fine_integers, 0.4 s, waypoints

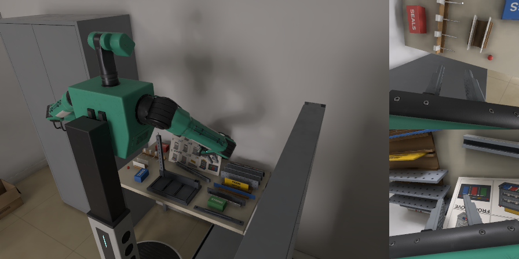R 592 -242 122, 19 -36 -91, -5 93 -38, 33. L 447 350 237, 35 -1 -94, -94 2 -35, 36. Base. Camera -706 -856 1149, 76 44 -48, 49 -87 -4
59193,-24233,12182,-1247,29106,-5608,3350,44733,34952,23663,-20078,20466,-3713,3600,0,0,0

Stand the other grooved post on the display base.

57684,-21163,11768,5151,27971,-6180,3349,44726,34955,23660,-20075,20462,-3719,3600,-2,3,-2
